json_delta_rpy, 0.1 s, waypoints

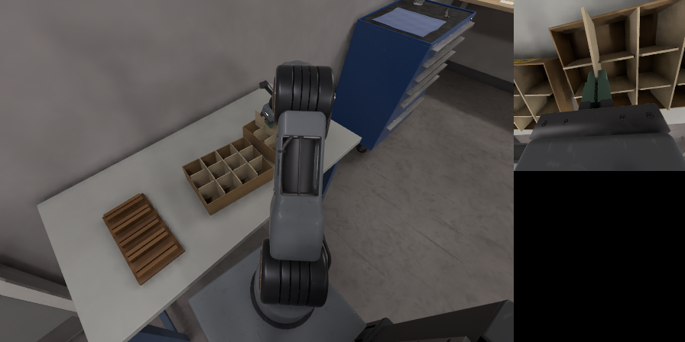R 525 -325 111, 33 3 -94, 9 -100 0, 2. Base. Camera 1 122 698, 49 -36 -79, -59 -81 0

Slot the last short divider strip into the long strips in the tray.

{"arm": {"position": {"x": -0.6, "y": 0.4, "z": -33.0}, "rotation": {"roll": -0.2, "pitch": 0.7, "yaw": 0.1}, "grip": 0.00}, "base": {"forward": 0.1, "left": 0.0, "turn_left": 0.0}}
